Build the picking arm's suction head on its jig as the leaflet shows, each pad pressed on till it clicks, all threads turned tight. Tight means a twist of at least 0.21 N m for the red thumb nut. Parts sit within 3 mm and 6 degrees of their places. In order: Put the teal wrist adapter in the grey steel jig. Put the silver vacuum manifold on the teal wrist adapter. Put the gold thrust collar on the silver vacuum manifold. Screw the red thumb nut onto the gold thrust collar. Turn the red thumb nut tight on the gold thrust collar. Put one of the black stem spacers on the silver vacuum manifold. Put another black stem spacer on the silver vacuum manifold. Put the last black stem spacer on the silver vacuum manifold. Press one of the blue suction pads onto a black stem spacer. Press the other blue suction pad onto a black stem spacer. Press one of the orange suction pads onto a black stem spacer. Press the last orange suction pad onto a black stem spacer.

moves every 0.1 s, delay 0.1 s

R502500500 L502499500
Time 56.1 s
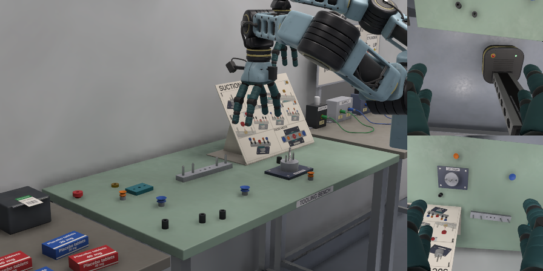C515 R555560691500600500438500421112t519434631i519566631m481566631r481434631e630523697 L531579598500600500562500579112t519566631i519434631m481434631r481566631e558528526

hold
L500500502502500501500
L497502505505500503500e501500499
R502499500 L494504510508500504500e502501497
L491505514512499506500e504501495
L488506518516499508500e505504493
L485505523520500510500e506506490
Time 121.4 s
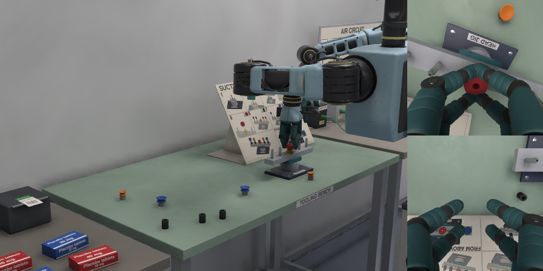C515 R589616758500600500432500427027t519479631i519522631m481522631r481479631e663543754 L569629713500600500459500409000t520504629i519498630m481497630r481504630e531565647

L500500498500500500500
hold
Lt499495497i500512494m500511494r500488494
Lt499502500i500501498m500501498r500498498
Lt499510501i500490500m500490500r500509500
Lt499512502i500486501m500487501r500512501
Lt499512502i500485502m500486502r500514501
Lt499507501i500486502m500487502r500512501
Lt499502500i500493501m500491501r500505500
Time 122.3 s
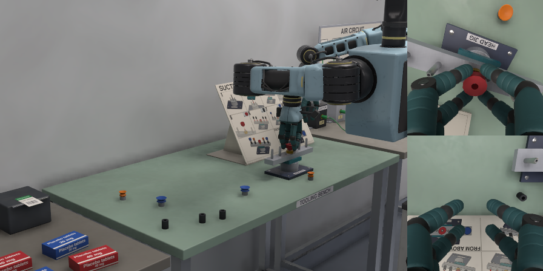C515 R588616757500600500432500427027t519479631i519522631m481522631r481479631e663543754 L569629713500600500459500409015t519516631i519485631m481485631r481515631e531565647

Li500499500m500498500r500501500
L500499499500491500500t500499500i500502500m500502500r500498500
L500499499500474500500
L500499499500455500500i500502500
L500500499500440500500
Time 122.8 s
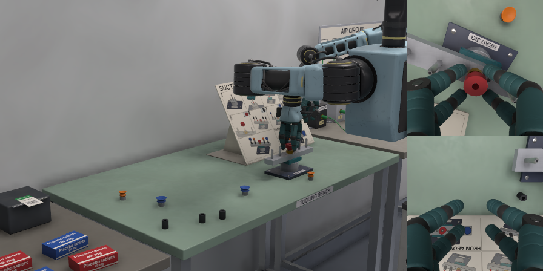C515 R588616758500600500432500427027t519479631i519522631m481522631r481479631e663543754 L569629713500600500474500403018t519517631i519483631m481482631r481517631e531565648

L500500498501431500500
L500500498501427500500
L500499498501426500500
L500499498501425499500
L500499498500425499500
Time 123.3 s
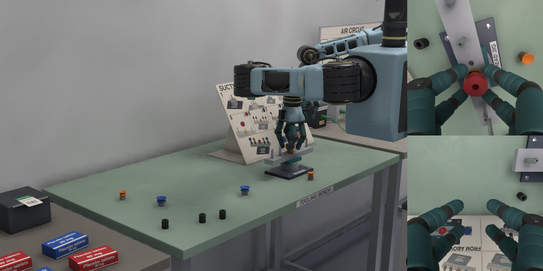C515 R588616758500600500432500427027t519479631i519522631m481522631r481479631e663543754 L569629713499600500568501427017t519517631i519483631m481483631r481517631e531566647

L500500499500425499500
L500500499500425500500
L501500499500425500500
L500499498501425500500
L500499498501425500500
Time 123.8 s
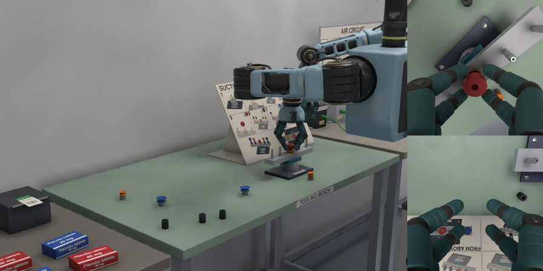C515 R588616758500600500432500427027t519479631i519522631m481522631r481479631e663543754 L570629713500600500596500527017t519517631i519483631m481483631r481517631e531568647

L500499498500425500500
L501500499500426500500e502509500
L501500499500426500500
L500500499500425500500
L500499498500425500500
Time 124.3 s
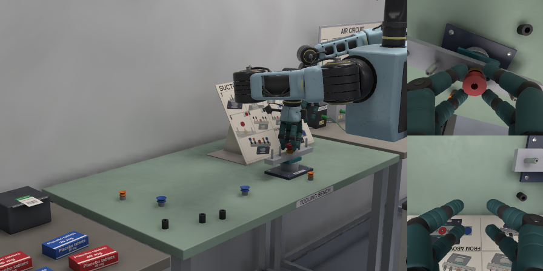C515 R588616758500600500432500427027t519479631i519522631m481522631r481479631e663543754 L570629713499600500520500598017t519517631i519483631m481483631r481517631e531571647

L500499498500425500500
L500499498500425500500
L500500499501425500500
L500500499500425500500
L500500499500425500500
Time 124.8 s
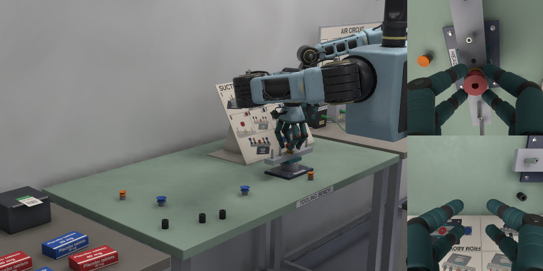C515 R588616758500600500432500427027t519479631i519522631m481522631r481479631e663543754 L569629713499600500422499562017t519517631i519483631m481483631r481517631e531573646

L500499499500425499500
L500499498501425499500
L500500498501429500500
L500500498500436500500
L500500499500452500500
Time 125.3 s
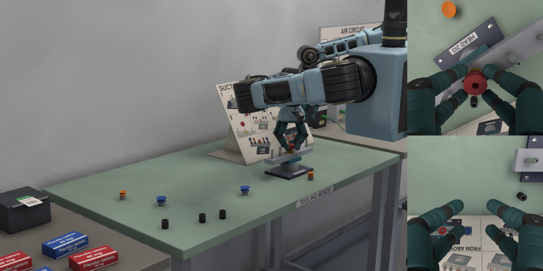C515 R588616758500600500432500427027t519479631i519522631m481522631r481479631e663543754 L569629713500600500408500460017t519517631i519483631m481483631r481517631e532577646

L500499499500472500500
hold
hold
hold
hold
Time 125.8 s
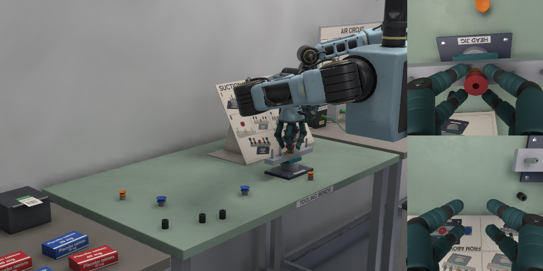C515 R588616758500600500432500427027t519479631i519522631m481522631r481479631e663543754 L569629713499600500426500432017t519517631i519483631m481483631r481517631e532577646

Lt500494500i500505500m500505500r500496500
hold
Lt500494500i500505500m500505500r500496500
Lt500494500i500505500m500505500r500496500
Lt500499500i500505500m500505500r500496500
Li500501500m500505500r500498500
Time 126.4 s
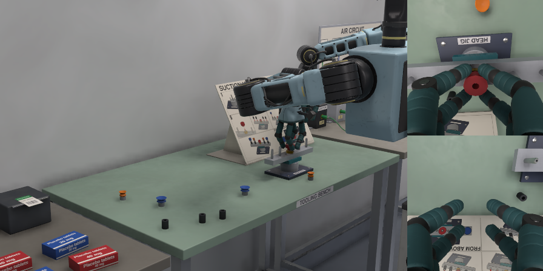C515 R588616758500600500432500427027t519479631i519522631m481522631r481479631e663543754 L569629713499600500426500432005t519510632i519489632m481490631r481512631e532577646

Lm500505500r500501500
Lt500493498i500507497m500505498r500494498
Lt500490496i500512495m500509495r500488495
Lt500489496i500513495m500509495r500487495
L500500498500509500500i500512495m500509495
L500499499500525500500r500492497
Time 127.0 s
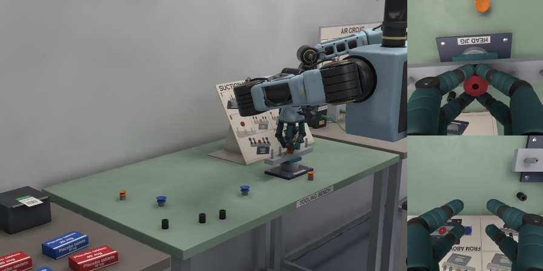C515 R588616758500600500432500427027t519479631i519522631m481522631r481479631e663543754 L569630713499600500425500434000t519507631i519493630m481494630r481508630e532578646

L500499499500544500500i500511495m500510496r500491496
L500499499500560500500i500510495m500508496r500492496
L500499499500569500500t499492497i500512495m500510496r500490496
L500499499500574500500t499491496i500514493m500511494r500489494
L500499499500575500500i500515493m500513494r500487494
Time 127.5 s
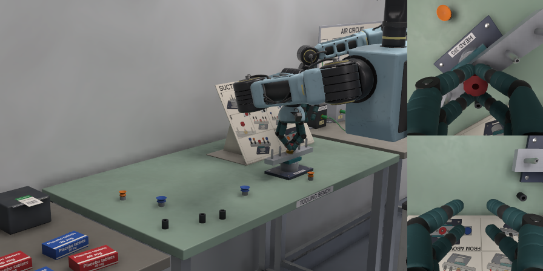C515 R589616758500600500432500427027t519479631i519522631m481522631r481479631e663543754 L570630713500600500401500510000t519506630i519493630m481496629r481506629e532575646

L500499499501575500500t499490495m500512494
L500499499501575500500
L500498499501575501500i500515493
L500498499500575501500
L500499499500575501500
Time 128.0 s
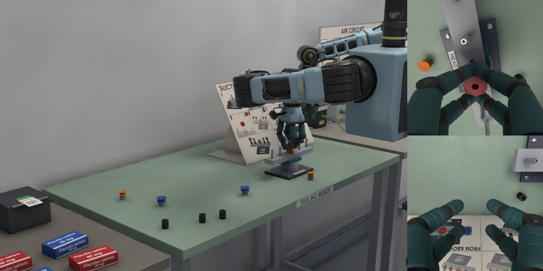C515 R589616758500600500432500427027t519479631i519522631m481522631r481479631e663543754 L569630713499600500464500593000t520504630i519493630m481496629r481505629e531571647

L500499499500575500500
L500498499500575500500
L500498499500575500500
L500499499500575500500
L500499499501575500500
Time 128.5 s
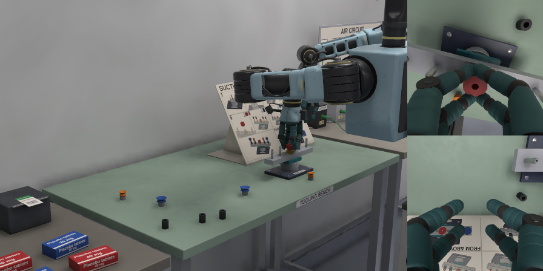C515 R588616758500600500432500427027t519479631i519522631m481522631r481479631e663543754 L569630713500600500566500575000t520504630i519493630m481496629r481506629e531569647

L500499499501575500500
L500498500500575500500
L501498500500575500500
L501498500500575500500
L501499499500575500500
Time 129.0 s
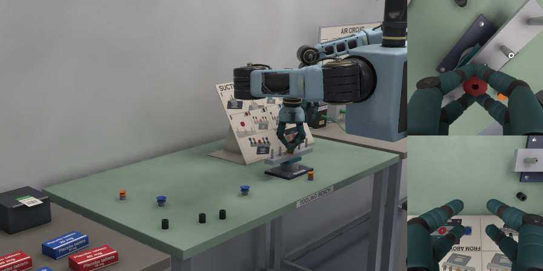C515 R588616758500600500432500427027t519479631i519522631m481522631r481479631e663543754 L569630713500600500597500475000t520504630i519494630m481497629r481506629e531567647

L501499499500575500500
L501499499500575500500
L501498499500575500500
L501498499500575500500
L501499499500571500500
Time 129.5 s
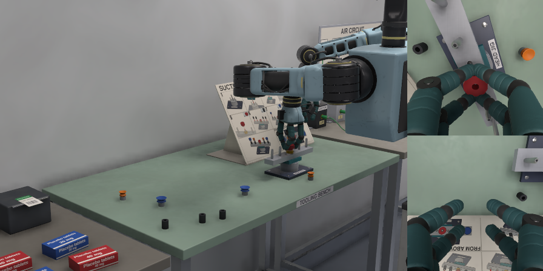C515 R588616758500600500432500427027t519479631i519522631m481522631r481479631e663543754 L569630713500600500522500402000t520504630i519494630m481497629r481506629e531566647

L501499499500564500500
L501498499500549500500
L501498499500529500500
hold
hold
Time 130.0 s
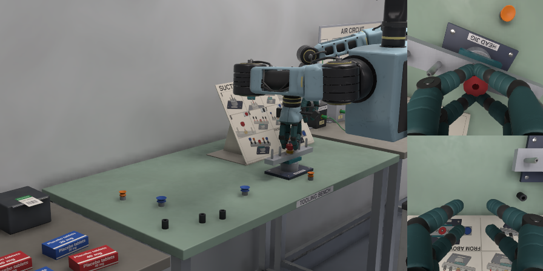C515 R588616758500600500432500427027t519479631i519522631m481522631r481479631e663543754 L569630713500600500459500409000t520504630i519494630m481497629r481506629e531565647

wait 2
Lt499494497i500513494m500509495r500490495
Lt499501499i500504497m500500498r500498498
Lt499510501i500493500m500490501r500507501
Lt499512501i500490501m500487502r500510502
Lt499511501i500489501m500486502r500511502
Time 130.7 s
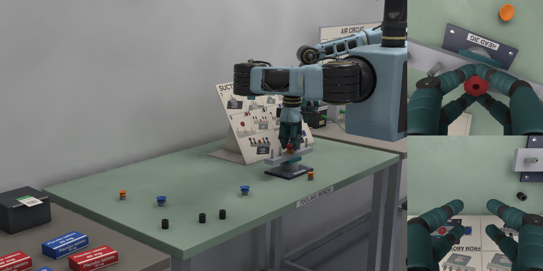C515 R588616758500600500432500427027t519479631i519522631m481522631r481479631e663543754 L569630713500600500459500409001t519509630i519492630m481493629r481509629e531565648

Lt499508501i500491501r500510502
Lt500502500i500497500m500496500r500505500
L499500498t500499500m500500501r500501500
L499500498500491500500m500501500r500498500
L500500498500475500500i500501500
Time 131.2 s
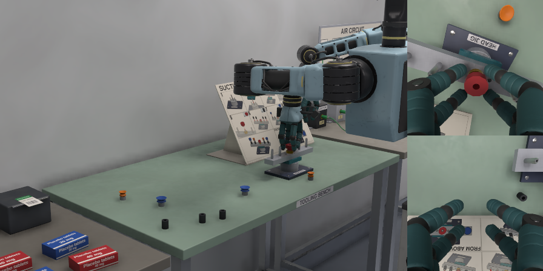C515 R588616758500600500432500427027t519479631i519522631m481522631r481479631e663543754 L569630713500600500459500409018t519517631i519483631m481482631r481518631e531565647

L500500498500455500500m500501500
L500499499500440500500
L500499499500431500500
L500499499501427500500
L500500498501425500500
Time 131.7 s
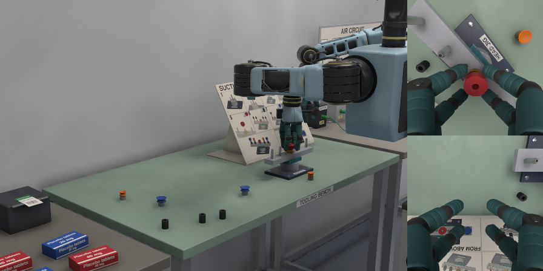C515 R588616758500600500432500427027t519479631i519522631m481522631r481479631e663543754 L569630713500600500530500405017t519517631i519483631m481483631r481517631e531566647

L500500498501425500500
L500500498500425499500
L501499498500425499500
L500499499500425500500
L500499499500425500500
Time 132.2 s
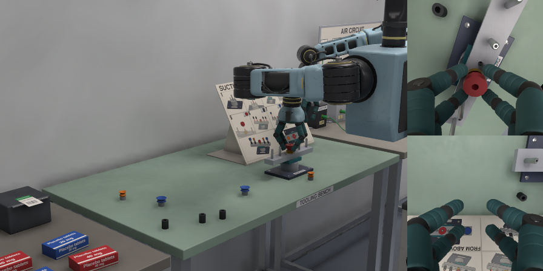C515 R588616758500600500432500427027t519479631i519522631m481522631r481479631e663543754 L569630713500600500599500484017t519517631i519483631m481483631r481516631e531567647

L500500499500425500500
L500500498501425500500
L500500498501425500500
L501499498500425500500e501509499
L501499499500425500500
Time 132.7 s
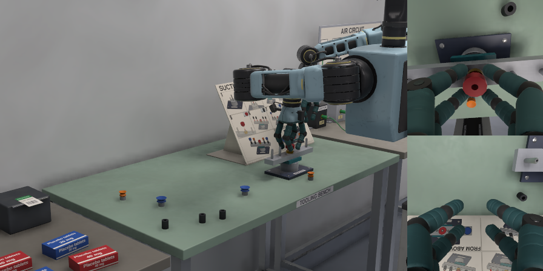C515 R588616758500600500432500427027t519479631i519522631m481522631r481479631e663543754 L569630713500600501559500581017t519517631i519483631m481483631r481516631e530569647

L500499499500425500500
L500500499500425500500
L500500498500425500500
L500500498500426500500
L501499498500426499500
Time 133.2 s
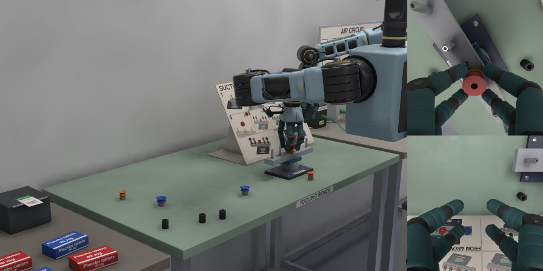C515 R588616758500600500432500427027t519479631i519522631m481522631r481479631e663543754 L569630713499600500455500589017t519517631i519483631m481483631r481516631e531572647

L500499499500425499500
L500499499500425500500
L500500499500425500500
L500500499500425500500
L500500498500429500500
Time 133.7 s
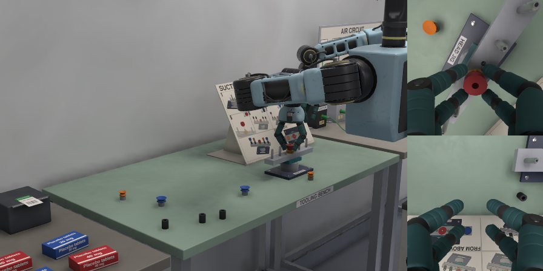C515 R588616758500600500432500427027t519479631i519522631m481522631r481479631e663543754 L570630713500600500400500501017t519517631i519483631m481483631r481516631e532575646

L500500498500436500500
L500499498501452500500
L500499499501472500500
hold
hold
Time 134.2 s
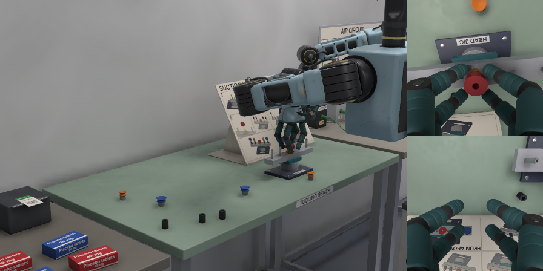C515 R588616758500600500432500427027t519479631i519522631m481522631r481479631e663543754 L569630713499600500426500433017t519517631i519483631m481483631r481516631e532578646

hold
L500500498500500500500
hold
Lt500495500i500505500m500505500r500494500
hold
Lt500495500i500505500m500505500r500494500
Lt500495500i500505500m500506500r500494500
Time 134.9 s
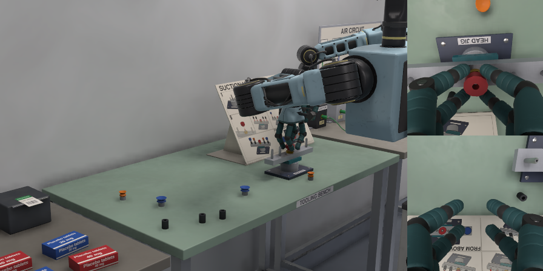C515 R588616758500600500432500427027t519479631i519522631m481522631r481479631e663543754 L569630713500600500426500432008t519512631i519488631m481488631r481512632e532578646

L500499499t500495500i500505500m500505500r500499500
Lt500501500i500505500m500506500
Lt500497498i500505498m500505498r500493497
Lt500493496i500510495m500510495r500486494
L500500498500503500500t500491496i500510494m500510494r500485493
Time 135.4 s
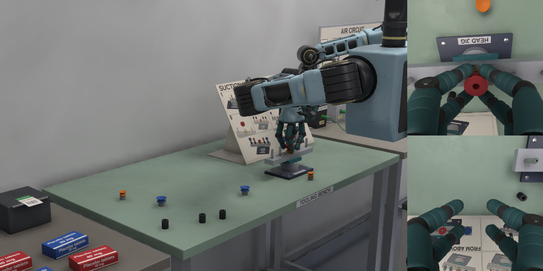C515 R589616758500600500432500427027t519479631i519522631m481522631r481479631e663543754 L569630713500600500426500432004t519511631i519491631m481492631r481510631e532578646

L500499498500517500500i500510495
L500499498500534500500m500509495r500488495
L500498498500553500500i500512495m500509496
L500498499500565500500t499493497i500514493m500510495
L500498499500572500500t499493497i500514493m500512494r500488494
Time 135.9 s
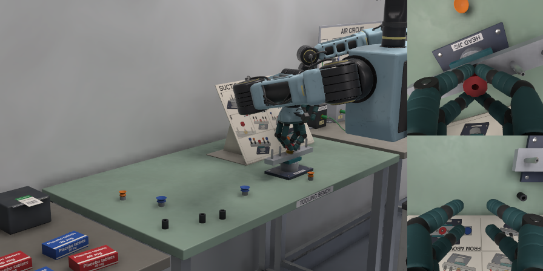C515 R588616758500600500432500427027t519479631i519522631m481522631r481479631e663543754 L569630713500600500402500478000t519507629i519492630m481493630r481506630e532576646

L500498499500574500500r500487494
L500498499500575501500m500512494
L500498499500575501500
L500498499500575500500
L500498499500575500500
